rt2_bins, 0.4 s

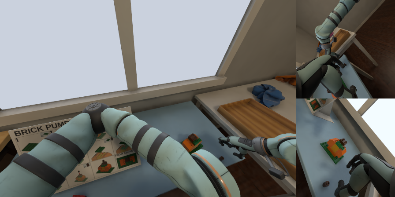R 383 -374 92, 2 0 -100, 80 59 1, 25, tips 13 14 90, 13 65 91, 5 37 63. L 248 -195 178, 0 0 -100, -30 96 0, 36, tips 13 -6 95, 13 -73 96, 5 -36 62. Base. Head -1 28. Camera 192 -4 568, 77 -1 -64, -1 -100 0

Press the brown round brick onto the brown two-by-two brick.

0 125 123 99 129 130 60 177 128 128 128 128 128 128 128 128 128 128 128 128 128 128 128 140 128 128 128 128 128 128 128 128 128 128 128 128 128 128
